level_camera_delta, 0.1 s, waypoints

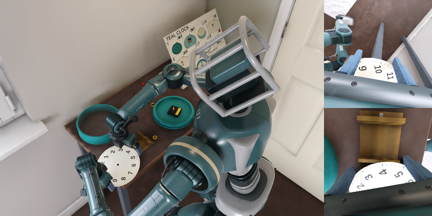R -159 1062 744, 14 98 14, 87 -5 -50, 110. L -249 1095 584, 13 98 12, -86 5 50, 70. Base. Camera 1093, -1 74 68, 100 1 0

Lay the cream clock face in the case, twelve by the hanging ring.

R499500497499500501501 L502499503501500499500 B500500500
